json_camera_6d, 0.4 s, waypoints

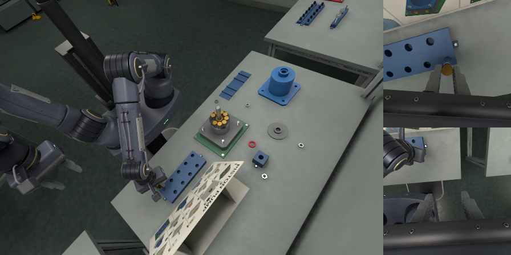R -346 139 527, 20 50 84, -65 71 -27, 50. L -136 246 790, 20 50 84, -86 50 -10, 20. Base. Camera 1649, -19 -50 -84
{"right": {"position": [-0.346, 0.139, 0.527], "rotation": [0.737, 0.491, -0.464, -0.647, 0.712, -0.274], "gripper": 0.050}, "left": {"position": [-0.136, 0.246, 0.790], "rotation": [0.471, 0.707, -0.528, -0.860, 0.500, -0.098], "gripper": 0.020}, "base": [0.000, 0.000, 0.000]}

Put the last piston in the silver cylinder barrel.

{"right": {"position": [-0.346, 0.139, 0.527], "rotation": [0.737, 0.491, -0.464, -0.647, 0.711, -0.275], "gripper": 0.050}, "left": {"position": [-0.138, 0.237, 0.775], "rotation": [0.471, 0.707, -0.528, -0.860, 0.500, -0.097], "gripper": 0.009}, "base": [0.000, 0.000, 0.000]}
